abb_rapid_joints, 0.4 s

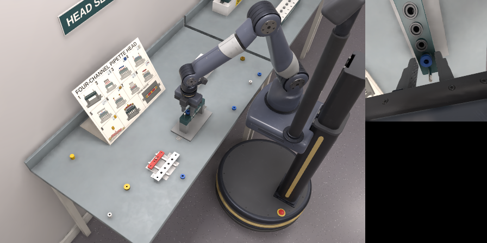R joints -47 36 88 -1 55 -44, 372 331 126, 1 0 -100, -100 -2 -1, 33. Torso joints 549. Base. Camera -124 1115 1262, 34 -51 -79, -83 -56 1
MoveAbsJ [-46.9,36.5,87.9,-0.6,55.4,-43.9], vmax, fine, tool0;
g_MoveTo 33.4;
Set_torso [548.9];
Set_base [0.0,0.0,0.0];

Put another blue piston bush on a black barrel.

MoveAbsJ [-48.4,33.9,85.2,-0.6,60.8,-42.5], vmax, fine, tool0;
g_MoveTo 38.4;
